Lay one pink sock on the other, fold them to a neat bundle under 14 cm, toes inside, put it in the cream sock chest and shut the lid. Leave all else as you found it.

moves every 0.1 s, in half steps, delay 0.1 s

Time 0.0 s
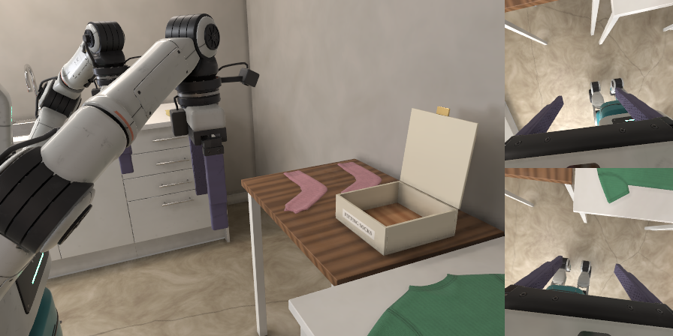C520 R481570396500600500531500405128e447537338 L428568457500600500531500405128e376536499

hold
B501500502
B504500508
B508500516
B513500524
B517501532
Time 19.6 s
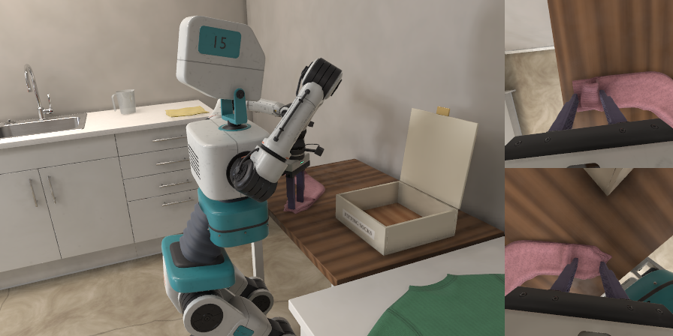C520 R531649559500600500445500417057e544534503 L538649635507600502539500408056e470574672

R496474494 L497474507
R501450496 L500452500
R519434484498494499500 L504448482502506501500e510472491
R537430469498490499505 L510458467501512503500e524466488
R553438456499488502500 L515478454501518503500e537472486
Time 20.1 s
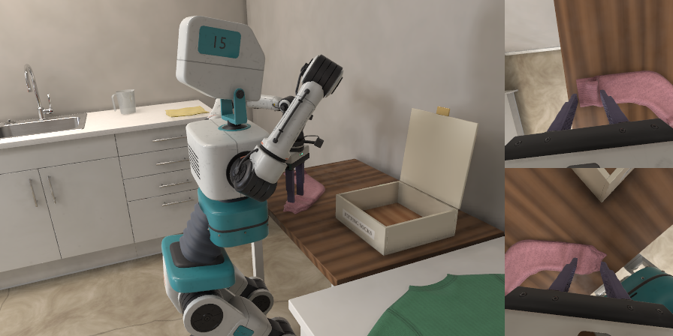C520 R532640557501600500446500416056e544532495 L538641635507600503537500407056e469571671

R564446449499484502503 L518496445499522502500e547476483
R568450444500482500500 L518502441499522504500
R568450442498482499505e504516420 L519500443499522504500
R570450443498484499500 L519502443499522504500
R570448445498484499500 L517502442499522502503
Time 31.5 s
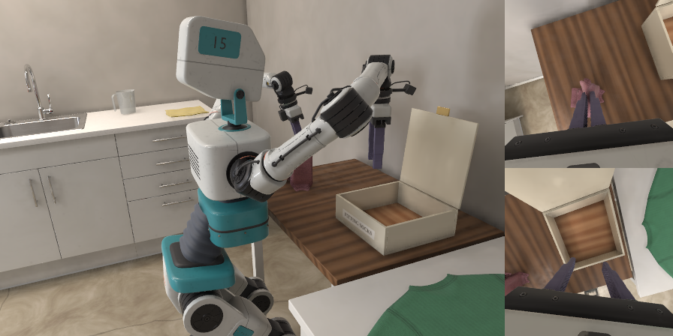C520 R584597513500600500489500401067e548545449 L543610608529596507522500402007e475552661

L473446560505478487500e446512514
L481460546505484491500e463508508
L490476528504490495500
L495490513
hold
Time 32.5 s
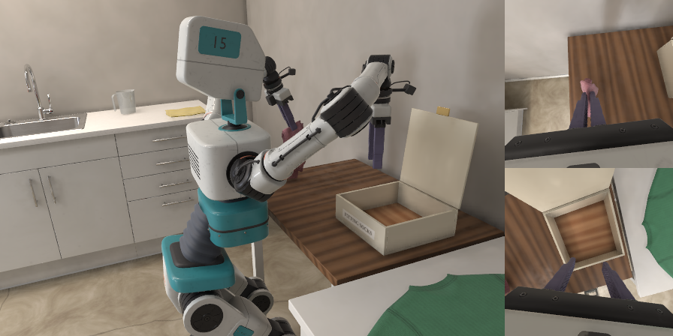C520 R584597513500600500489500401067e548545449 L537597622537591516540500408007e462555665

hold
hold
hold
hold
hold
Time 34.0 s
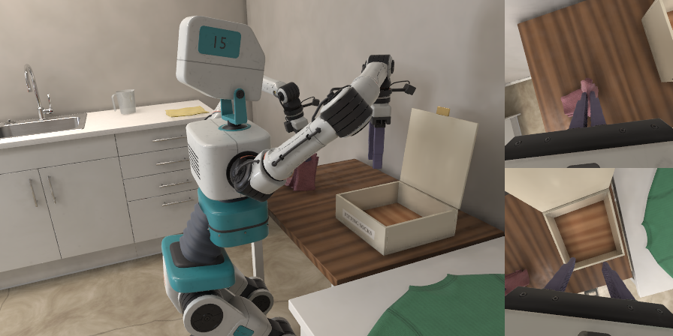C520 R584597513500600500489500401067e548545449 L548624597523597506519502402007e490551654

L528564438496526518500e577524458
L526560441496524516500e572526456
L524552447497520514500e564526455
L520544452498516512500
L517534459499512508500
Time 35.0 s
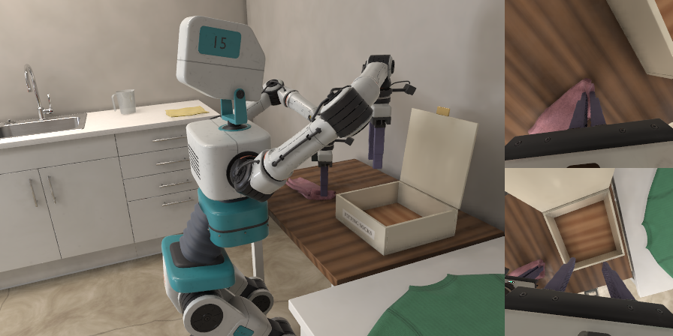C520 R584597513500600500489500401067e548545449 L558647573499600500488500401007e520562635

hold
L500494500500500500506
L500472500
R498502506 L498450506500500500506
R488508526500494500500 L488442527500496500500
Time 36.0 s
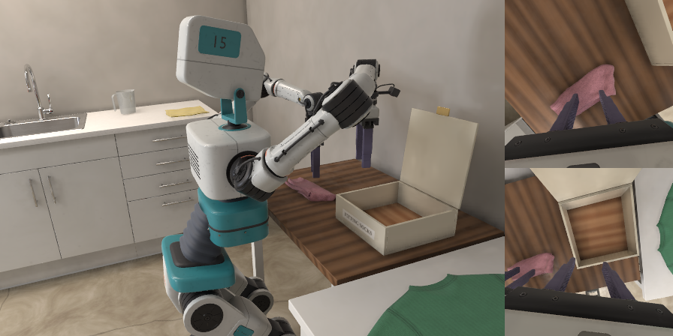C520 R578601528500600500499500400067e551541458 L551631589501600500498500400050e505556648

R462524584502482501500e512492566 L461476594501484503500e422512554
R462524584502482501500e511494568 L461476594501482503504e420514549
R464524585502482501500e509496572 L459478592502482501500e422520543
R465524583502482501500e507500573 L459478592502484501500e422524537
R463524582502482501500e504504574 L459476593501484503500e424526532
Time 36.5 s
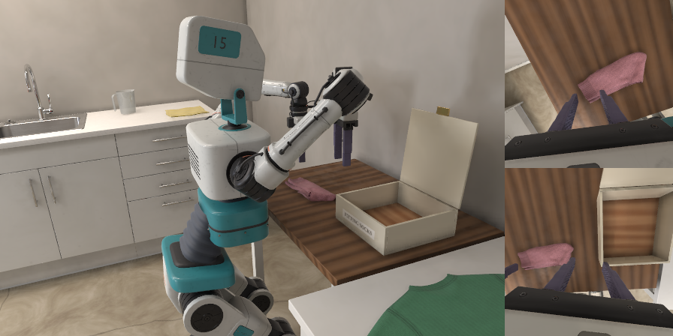C520 R568608551500600499517499401067e554539478 L540625615501600500514499401054e482560664

R463524582500482500500e501506577 L461476594501484503505e428530527
R462526584502482501500e498510580 L461476594502482501500e434532522
R462530584503482499500 L462478590502484501500e441532516
R464542580503484499500 L467480577502486501500e453526510
R468556575500488500500 L474484559501488503500
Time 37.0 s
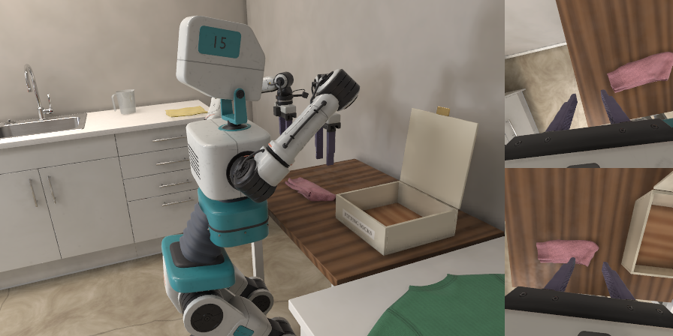C520 R557616575500600499534499406067e554541500 L529618640501600499529499404059e462569671

R474572563502494501500 L487490536
R479580550 L496496516502498501500
R484566537
R488548526
R495526513
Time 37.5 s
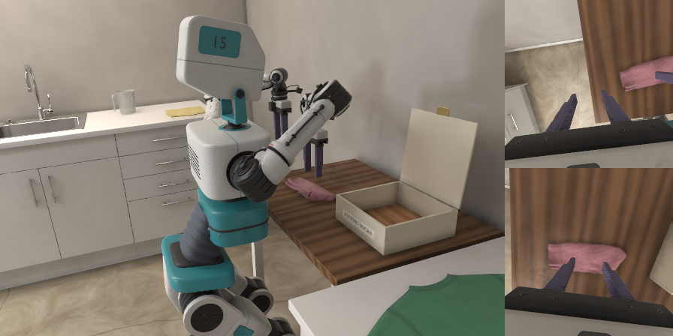C520 R550634591500600500539500408067e554551518 L525616649500600500535499406059e458572672

hold
hold
hold
R496516499500498500500
R494534500e497506507
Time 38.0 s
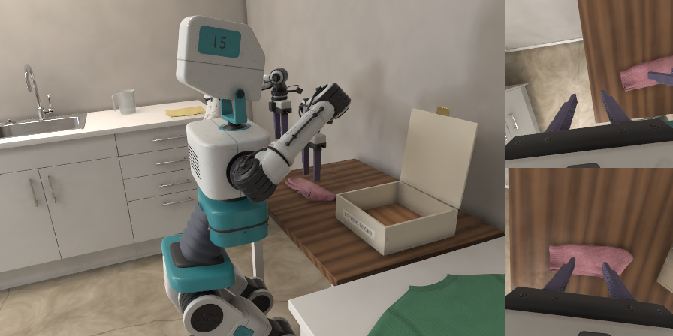C520 R550637593500600500539500408067e554552520 L525616649500600500535500406059e458572672

R492544499
R490544498
R492540499 L500500500
R494532500
R496520500
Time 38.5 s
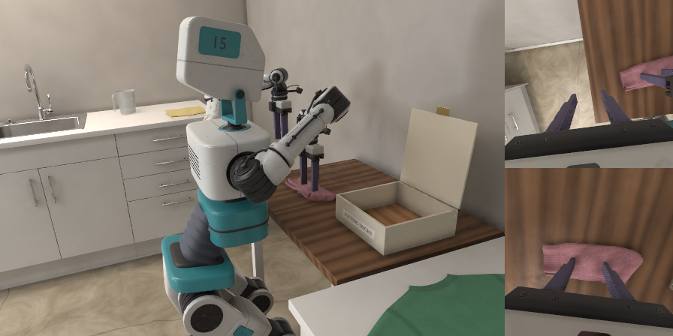C520 R547648592500600500540500408067e554555522 L525616649500600500535500406059e458572672

hold
R496512499500500500490
R496512499500500500490
R496512500499498502490
hold
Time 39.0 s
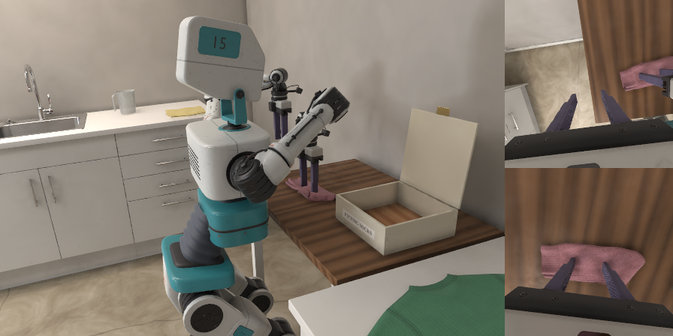C520 R547649592501600500540499408066e554555522 L525616649500600500535500406059e458572672

R498512499501500503497
hold
hold
hold
R498512499500500500490
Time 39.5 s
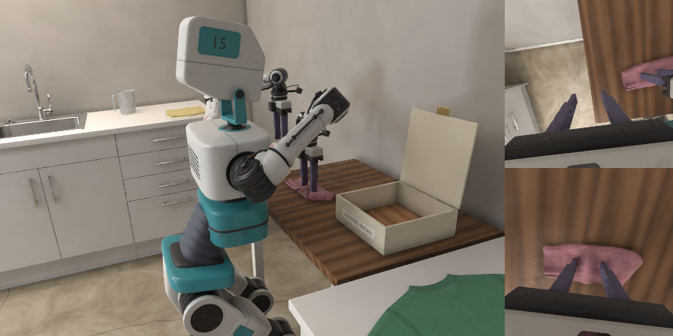C520 R547649592501600500540500408055e554556522 L525616649500600500535500406059e458572672

R498512499500500500490
R497512501499498502495
hold
hold
R498512499
R498512499502500501490
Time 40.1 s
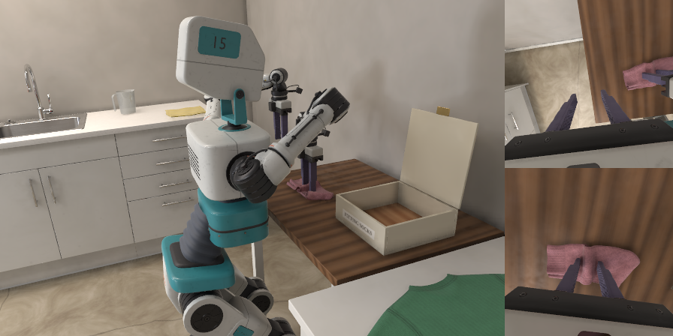C520 R547649592501600499540499408041e554556523 L525616649500600500535500406059e458572672

R498512499502500501490
R498512499499500502496
hold
hold
hold
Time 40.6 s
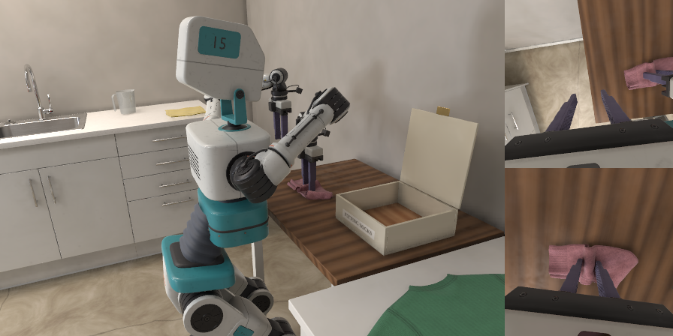C520 R547649592501600500540500408033e554556523 L525616649500600500535500406059e458572672

hold
hold
R498512499500500500490
R498512499500500500490
R498514499500498500494
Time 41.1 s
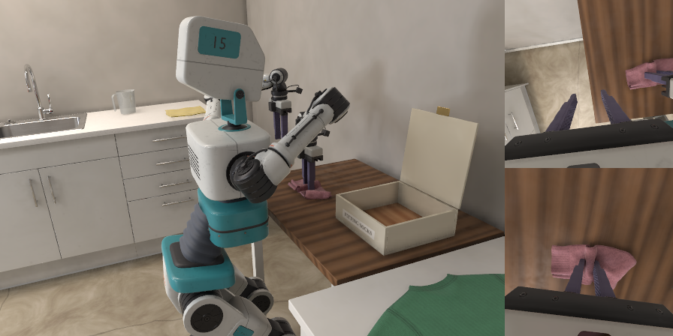C520 R547649593501600500540500408022e554556523 L525616649500600500535500406059e458572672

hold
R499512497499500502500
hold
R501514498499500502491
R499514497500498500491
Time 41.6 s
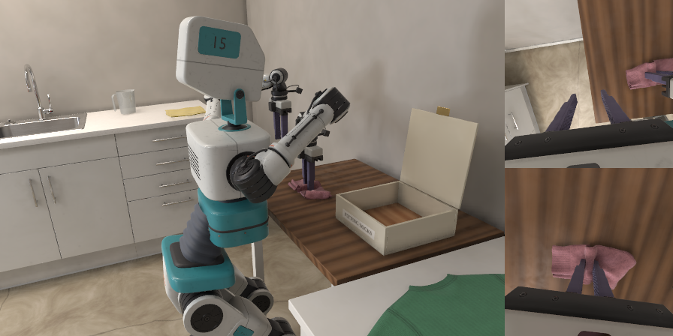C520 R547649593501600500540500408014e554556522 L525616649500600500535500406059e458572672

R498514499500498500493
R500514500499500502493
R499514497499500502493
hold
R499514497498500499494
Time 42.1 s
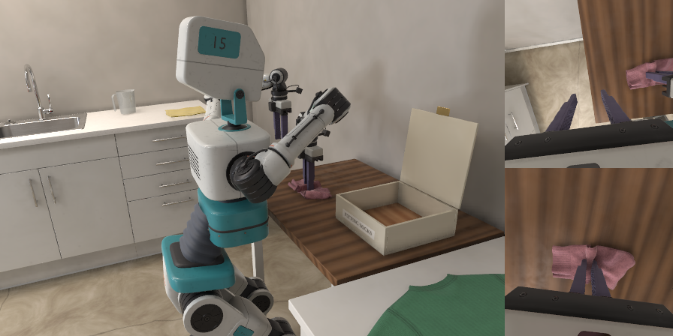C520 R547649593500600501540501408012e554556522 L525616649500600500535500406059e458572672

R499514497498500499494
R501498498497498501494
R502472494499498502500
R505438491500500500500
R505408491e488458476
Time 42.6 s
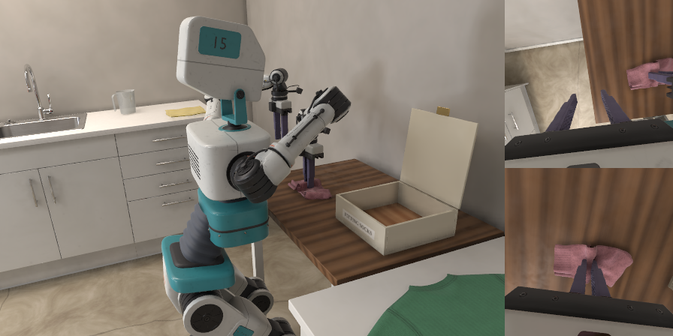C520 R547645592500600500540500408011e554555521 L525616649500600500535500406059e458572672

R509398486e485456473
R516398480e488464468
R525406469e496470460
R536416454500502500500e502472449
R546430440500504500500e508478439
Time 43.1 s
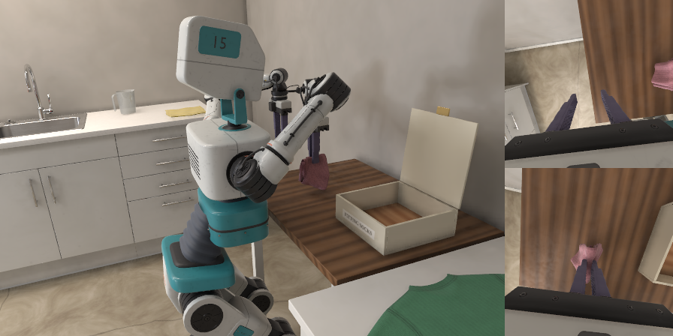C520 R552618586501600501540500408011e552544512 L525616649500600500535500406059e458572672

R554444430497504501500e511484436
R558452425497504501500e512490434
R558458424498504499500e510494433
R562462421e507498434
R562468421498502499500e509502437
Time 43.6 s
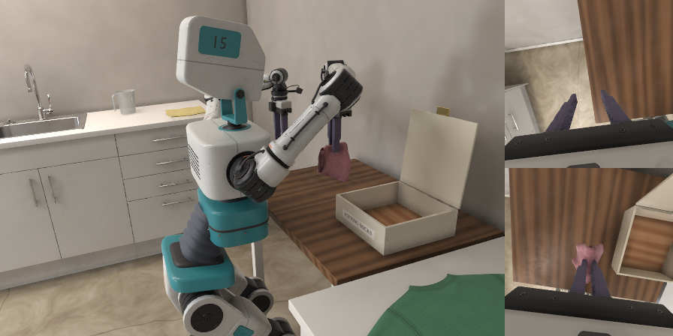C520 R567603566500600501537500407011e555540493 L525616649500600500535500406059e458572672

R562478419e509506437
R565488417498502499500e508510439
R565496417e509514441
R565502417e508518443
R557506427e505518453
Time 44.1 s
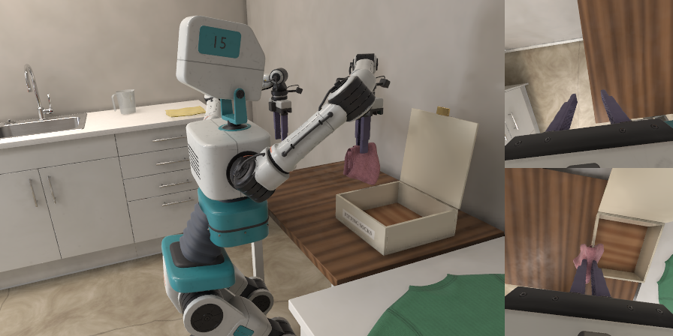C520 R585599543500600500536500407011e557543475 L525616649500600500535500406059e458572672

R542506443e504514465
R526502465e503508480
R509500486e500502494
R503500499
hold
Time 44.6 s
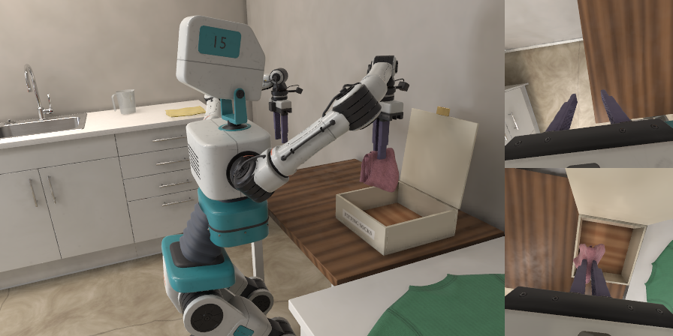C520 R593600532500600500536500407011e558546467 L525616649500600500535500406059e458572672

hold
hold
hold
hold
hold
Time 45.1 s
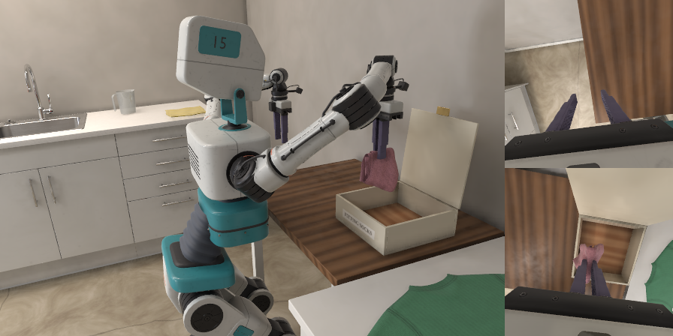C520 R593599532501600500536500407011e558546467 L525616649500600500535500406059e458572672

hold
hold
hold
hold
hold
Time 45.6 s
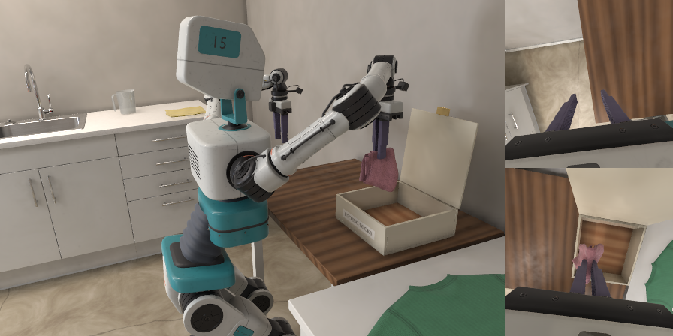C520 R593599532500600500536500407011e558546467 L525616649500600500535500406059e458572672

hold
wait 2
R502526494
R504556489500502500500
R506576483
R507584477502502501500e510530467
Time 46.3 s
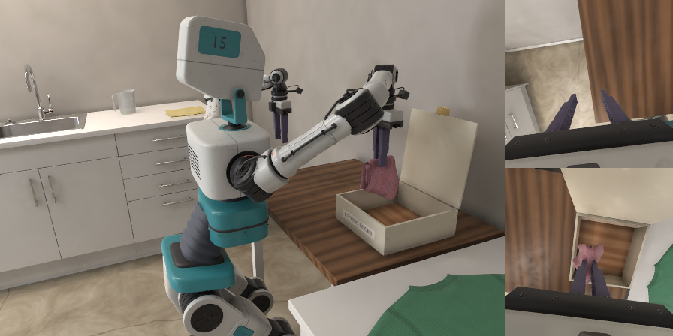C520 R594608530501600500535500406011e559548465 L525616649500600500535500406059e458572672

R509582469e508530467
R511574464e506530466
R515566459e504530465
R517558453e503530465
R519550449e498526465
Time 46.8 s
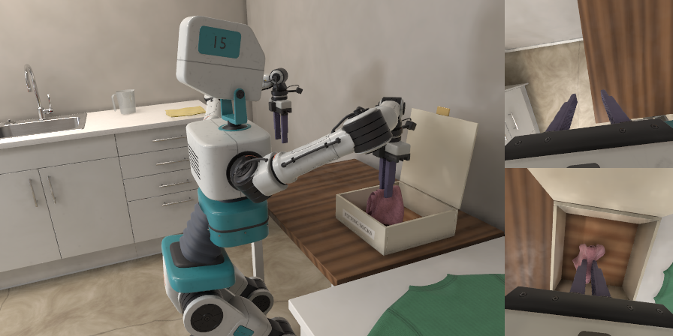C520 R597629521500600501534501406011e561557455 L525616649500600500535500406059e458572672

R519544449
R519538449
R518536451
R517532455
R514526463498500499533
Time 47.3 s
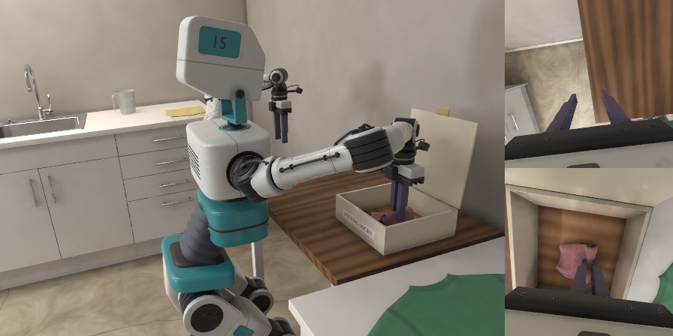C520 R602641506500600501534501406011e560566444 L525616649500600500535500406059e458572672

R508514478
hold
hold
hold
hold
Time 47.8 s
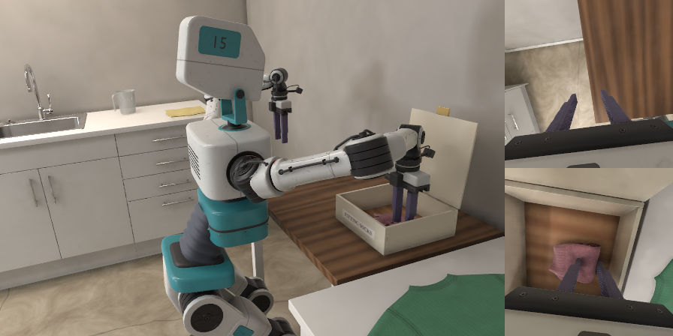C520 R603643503500600500534500406045e559567442 L525616649500600500535500406059e458572672

R499496502
R499476502
R499452502500500500505
R501430503
R502416505500500500508
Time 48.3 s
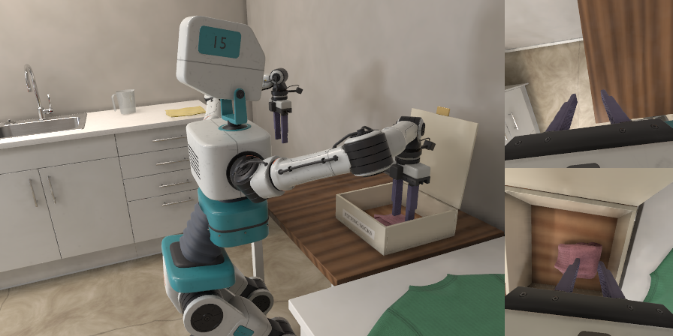C520 R603635503500600500534500406044e559565443 L525616649500600500535500406059e458572672

R505410510501500498500
R507410515501500496503
R512410519502500494500
R516408525503500493503e494460532
R517408528503500493500e494458538
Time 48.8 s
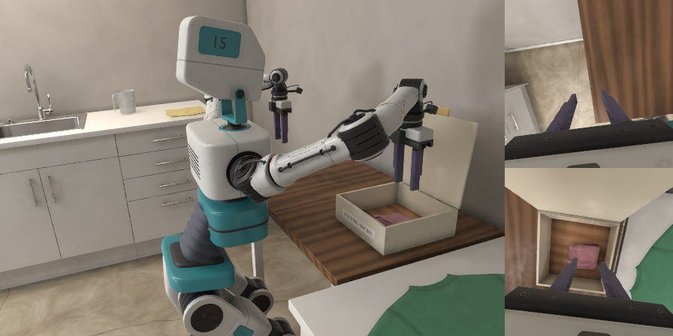C520 R606610507504600502534501406059e557558447 L525616649500600500535500406059e458572672

R517410528503500493504e495462541
R519410529503500491500e495464543
R519410529503500491503
R517410528502500490500
R519410529502500490503
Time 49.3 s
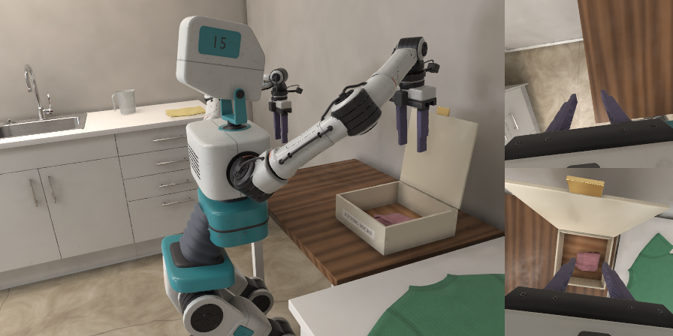C520 R611585515512599505534501406065e556547459 L525616649500600500535500406059e458572672

R519410529503500491500
R515414527503500491500
R513432522
R510454514502500494500
R506478507
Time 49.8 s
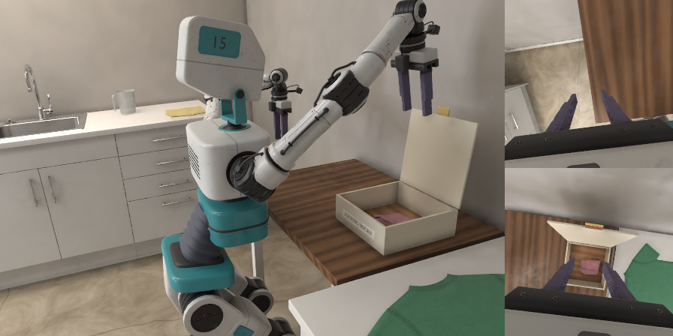C520 R615562522518598508535501406068e554539477 L525616649500600500535500406059e458572672

R504492501499500497505
R502500501
hold
hold
R500500500502500501497
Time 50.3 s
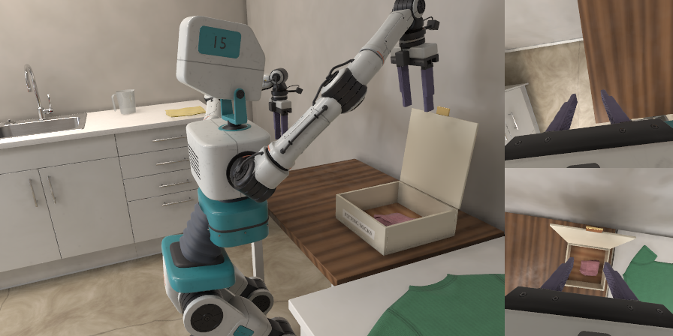C520 R615561522520598507535500406073e554539480 L525616649500600500535500406059e458572672

hold
hold
R522500508500500494495
R546500515503500486494
R562502523507500481500
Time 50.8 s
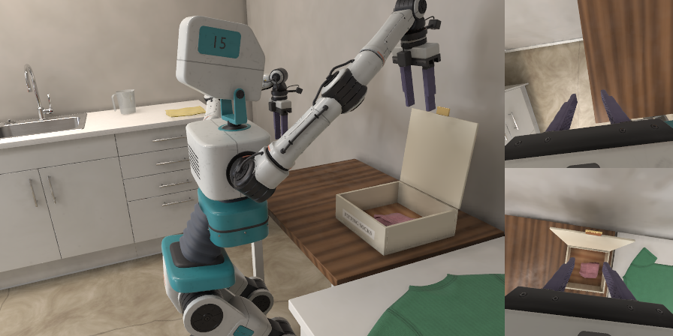C520 R619561524523597509535500406065e554539481 L525616649500600500535500406059e458572672

R570502524508500478496
R564512524505500481500
R551520519505500487497e508508496
R534526511503500493500e506508489
R519526505
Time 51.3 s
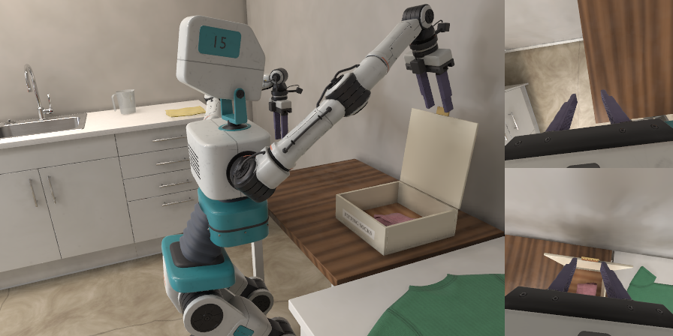C520 R634564529537592514535500406058e557542484 L525616649500600500535500406059e458572672

R507518503
hold
hold
R500498500500500500495
hold
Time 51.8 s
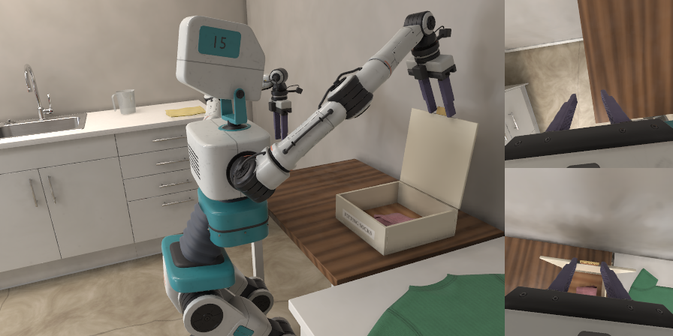C520 R636567530538591514535500406058e558543482 L525616649500600500535500406059e458572672

hold
hold
R500500500500500500495
hold
R500500500500500500495
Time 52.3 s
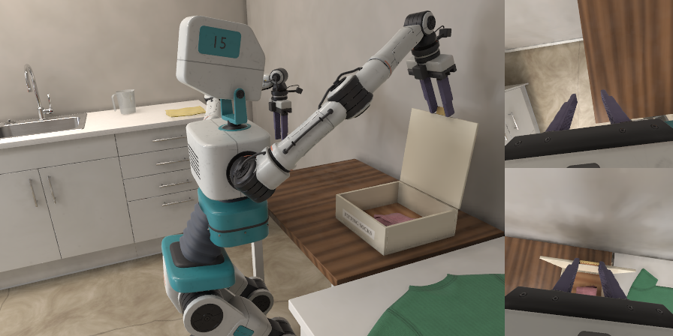C520 R636567530538592514535500406048e558543482 L525616649500600500535500406059e458572672

hold
R499500502500500500495
hold
R494500500
R471500491499500502500
R444500479497500507500
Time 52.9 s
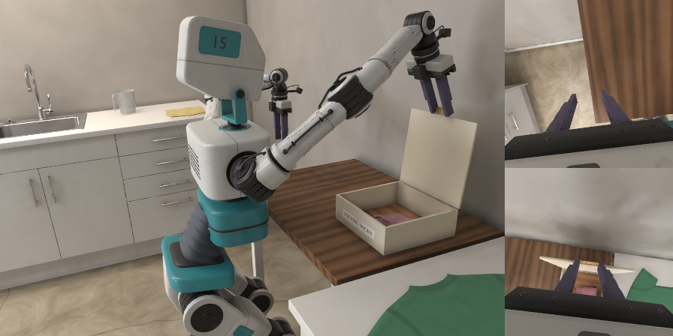C520 R635567529538591514534500406044e558543482 L525616649500600500535500406059e458572672

R419504470495500513500
R406510465494500515500
R401520463494498515500e473494430
R399530462494498517500e473498435
R403540464494500517500e478506438
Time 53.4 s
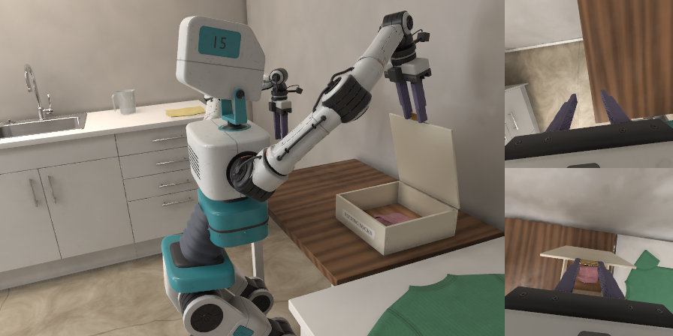C520 R611569521529595511534500406044e551540463 L525616649500600500535500406059e458572672

R408548466494500517500e483514442
R414556468494500517500e486520446
R419564470494500515500e489522449
R425572472493500514500e492526452
R431578474494500515500e495530457
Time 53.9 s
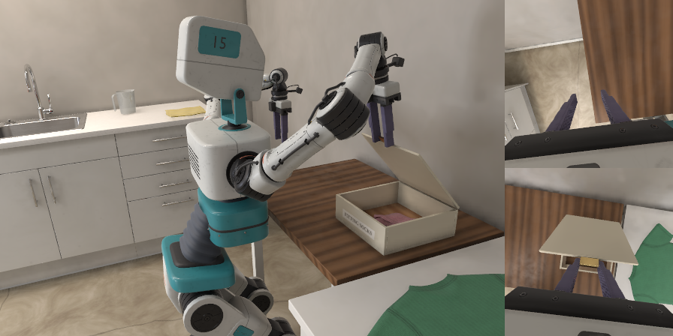C520 R587584512517598506534500406044e546545446 L525616649500600500535500406059e458572672

R440584478495500513500e497534463
R448590480495500513500e500536466
R455594483493500512500e503534474
R463596486496500511500e506534479
R474594490496500511500e510532485
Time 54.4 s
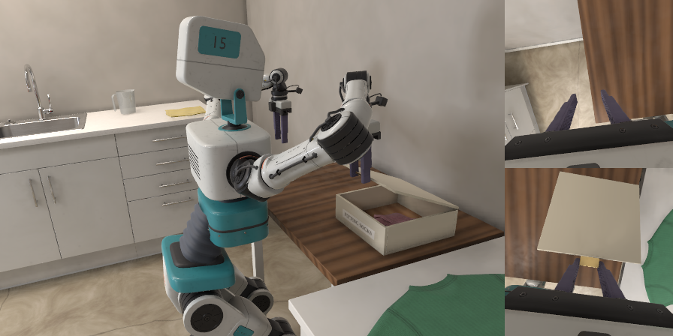C520 R571609506506600502535500406044e545554435 L525616649500600500535500406059e458572672

R481586493497500509500e514528492
R489568494497500507500e511520498
R495548496498500506500
R499530497
R500520500499500504500
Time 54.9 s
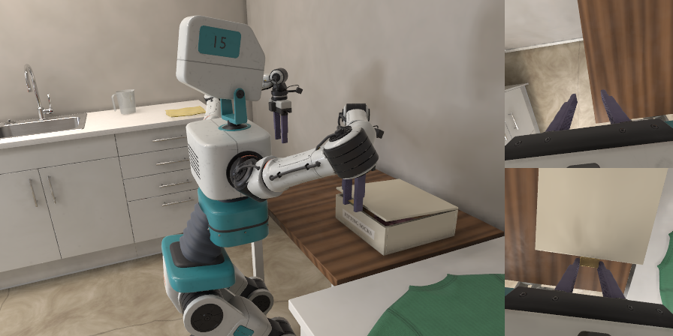C520 R567627504500600500535500406044e547561432 L525616649500600500535500406059e458572672

R500514500
R502510501
R503506499
R503504499
R503506499
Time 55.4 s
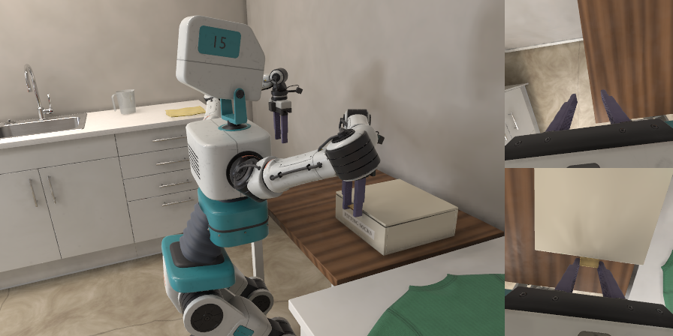C520 R567631504498600499535500406044e548562432 L525616649500600500535500406059e458572672

R503506499
R503506499
R503508499
hold
R503508499500500500518
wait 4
